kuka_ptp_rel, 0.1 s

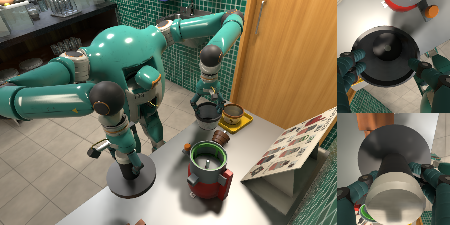R joints 95 73 -70 93 103 -97 -144, 476 -290 321, 0 0 -100, -99 -10 0, 43, tips 0 -30 145, 12 30 146, -12 30 146. L joints 104 52 -81 102 -76 85 -53, 429 93 269, -1 0 -100, -57 -82 1, 68, tips 0 32 145, 12 -53 147, -12 -53 147. Torso joints 486. Base. Camera 827 -401 802, -60 46 -65, 64 76 -6

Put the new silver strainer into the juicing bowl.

R: GRIP(27.9)
L: PTP_REL {A1 0.71, A2 -3.65, A3 0.12, A4 -5.72, A5 0.12, A6 0.99, A7 -1.82}
L: GRIP(126.1)
